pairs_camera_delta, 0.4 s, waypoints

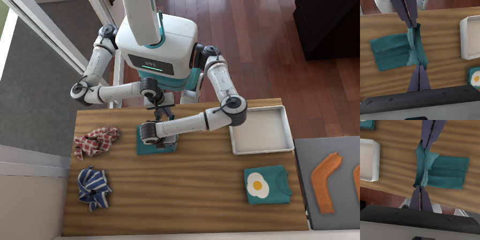R -53 -29 973, 25 37 90, -97 12 21, 4. L -46 108 928, 24 25 94, 97 -10 -22, 2. Base. Camera 1899, -7 -30 -95

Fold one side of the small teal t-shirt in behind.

R: position x=-28 y=+4 z=+4 rotation rx=+0.0 ry=-0.1 rz=+0.0 grip=-4 | L: position x=-28 y=+4 z=+4 rotation rx=+0.0 ry=+0.0 rz=+0.0 grip=-2 | base forward=+0 left=+0 turn_left=+0.0
